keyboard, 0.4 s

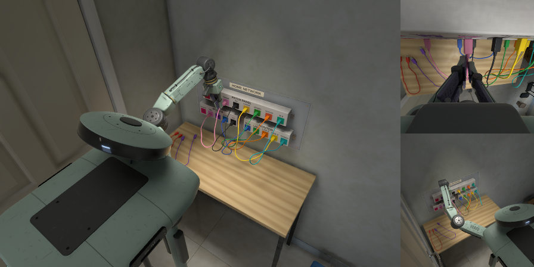R 54 804 1168, 25 97 0, 79 -21 -58, 3. Base. Camera 1123, -4 65 76, 100 6 0

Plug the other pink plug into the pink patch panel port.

> d9 f1 w10 i1 l1 x3
